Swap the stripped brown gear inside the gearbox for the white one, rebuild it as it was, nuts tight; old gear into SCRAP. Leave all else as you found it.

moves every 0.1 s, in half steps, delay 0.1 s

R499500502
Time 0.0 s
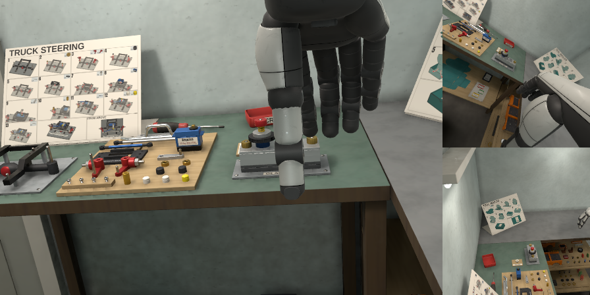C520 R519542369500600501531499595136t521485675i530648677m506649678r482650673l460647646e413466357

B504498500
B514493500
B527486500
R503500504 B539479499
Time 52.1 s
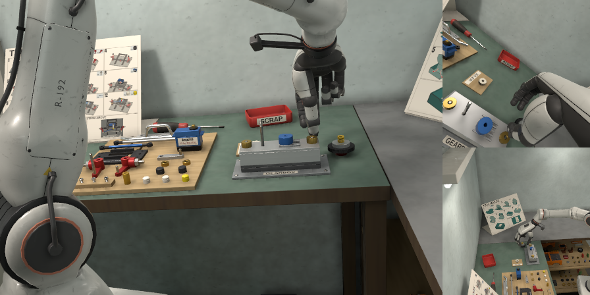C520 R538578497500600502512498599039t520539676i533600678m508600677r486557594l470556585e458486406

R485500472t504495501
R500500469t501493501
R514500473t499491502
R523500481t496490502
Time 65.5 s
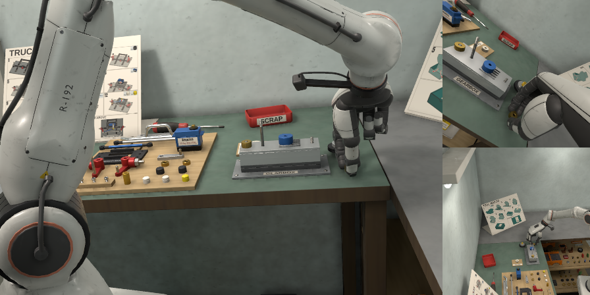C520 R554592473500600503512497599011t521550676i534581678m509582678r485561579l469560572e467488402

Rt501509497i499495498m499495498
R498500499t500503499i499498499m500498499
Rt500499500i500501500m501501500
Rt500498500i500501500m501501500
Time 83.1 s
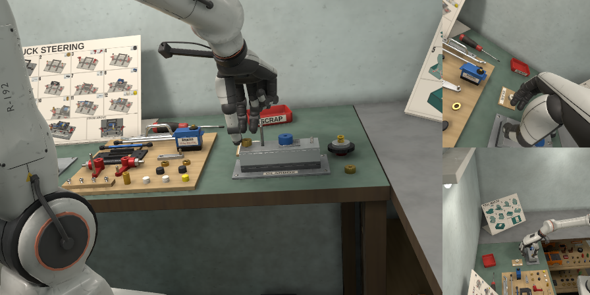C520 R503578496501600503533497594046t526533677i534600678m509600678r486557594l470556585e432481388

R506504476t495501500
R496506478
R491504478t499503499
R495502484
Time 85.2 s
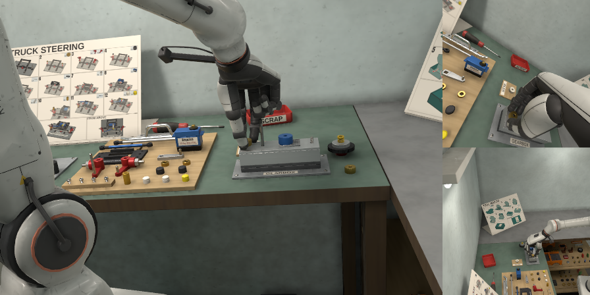C520 R504579489501600503533497594013t521548677i534580679m509585678r486557594l470556585e429481385

Rt501507498i499495498m500499499r500500499
Rt501513497i498492498m500498498r500500496l500500497
Rt501514497i498491498m500497498l501500496
Rr500500496l501501496
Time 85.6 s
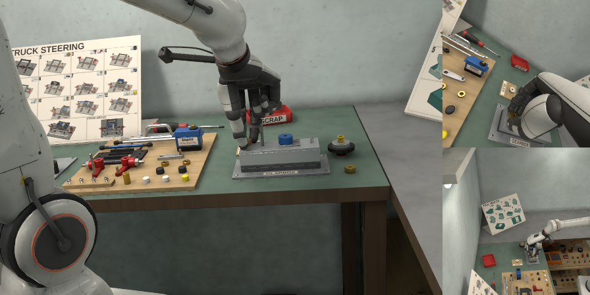C520 R504579489501600503533497594011t521549676i534580678m509583678r486557592l470556584e429481385

Rr500500496l501501496
Rr499500496
Rr499501496l500501497
Rr500501496l500501497
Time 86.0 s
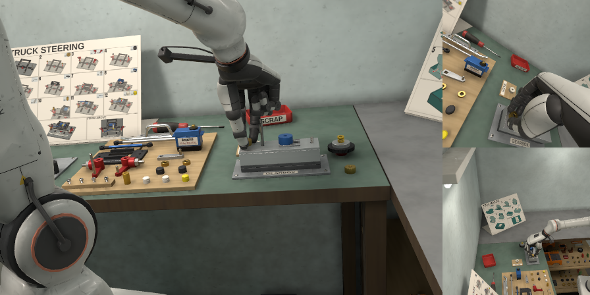C520 R504579489501600503533497594010t521550677i534580679m509584678r486557587l470557578e429481385

R501492498
R501478498r500501496l500501497
R500460500
R500446500m500495498r499501497l500501498
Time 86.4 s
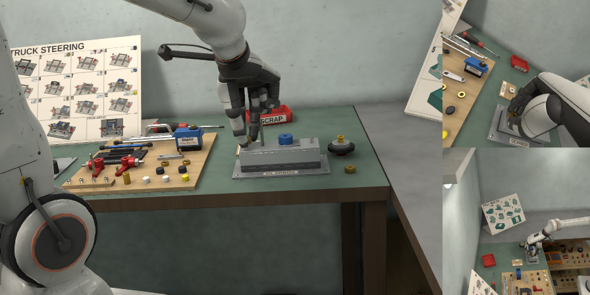C520 R504577489501600503533497594010t521550677i534580679m509584678r486558583l470558575e429481384

R500438500r499502498l500501498
R501436498
R503438499r500502499
R504442502499502502500
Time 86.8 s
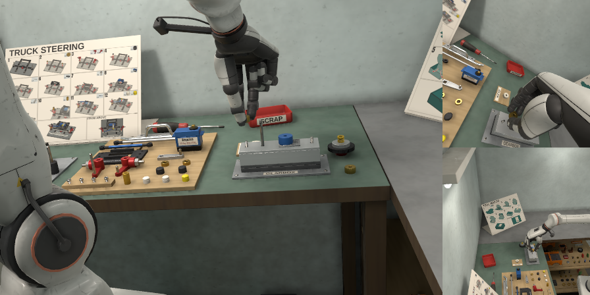C520 R504564489501600503533497594010t520550677i534579679m509584678r486560579l469559572e426481382

R511466510499512502500t502513496i498491497
R524496519500524500500t502512497
R535520529500534500500
R541532534500540500500t503514496m499494497
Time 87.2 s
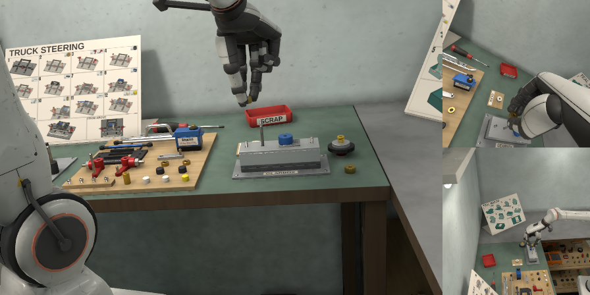C520 R507557491501600502542498591010t520550677i534579679m509584678r486561579l469560572e427481382

R544538536501544498500t503516495i498491497
R544540538499544497500m500494497
R544538541502544496500t503516495
R545538539502546496500i498490496
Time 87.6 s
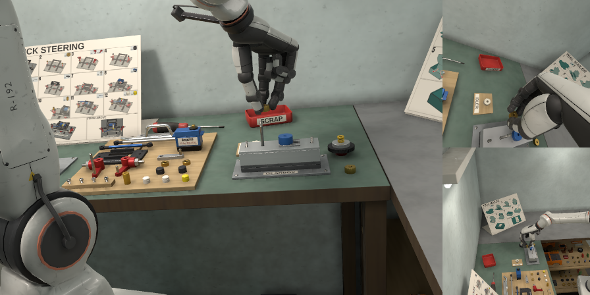C520 R516565499500600501568499573009t521550677i534579679m509583677r486561579l469560572e435481391

R544540536500544496500
R543544535499542497500
R533552528501532498500
R515564514502518496500
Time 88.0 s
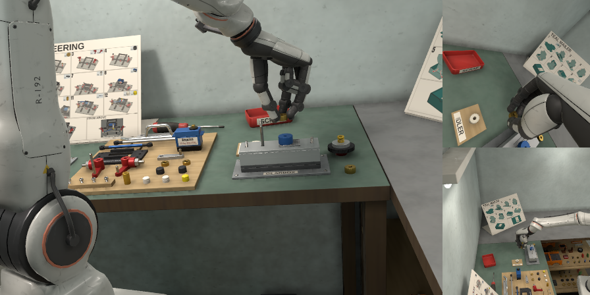C520 R525572506501600501587498550009t521550677i535579678m509583677r486561579l469560572e443482404

R504568502
R499562497
R499548497
R496534498500500500500
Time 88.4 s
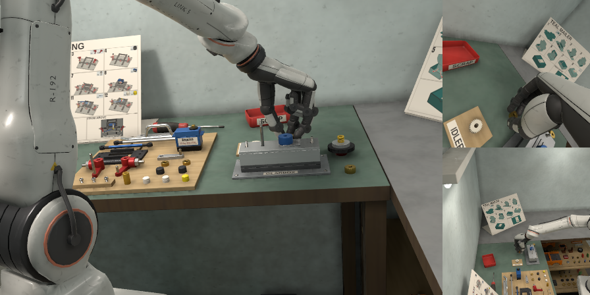C520 R529588509502600501592498539009t521550677i535579678m509583677r486561579l469560572e447484410

R496520498t502511497i497493498m499496498
R498506499
Rt503511497
Ri498491497
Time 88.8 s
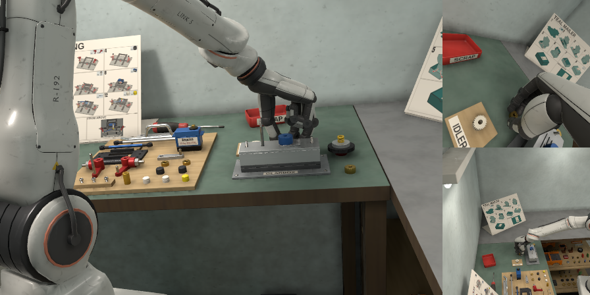C520 R528593509502600501592498539010t521550677i534580679m508583677r486561579l469560572e448485412

Rt503513497m500495498
Rt501507498i499495498m500497499
Rt500501500i500499500m500499500
R501498498t500499500i500501500m500501500
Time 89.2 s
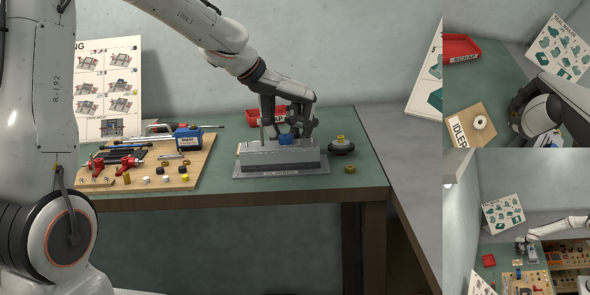C520 R528593509502600501592498539010t521550677i534580679m508583677r486561579l469560572e448485412

Rt500498500i499501500m500502500
Rt500498500i499502500m500502500
Rt500497500i500503500m500503500
Rt500492500i500512500m500509500r500499502l500499502
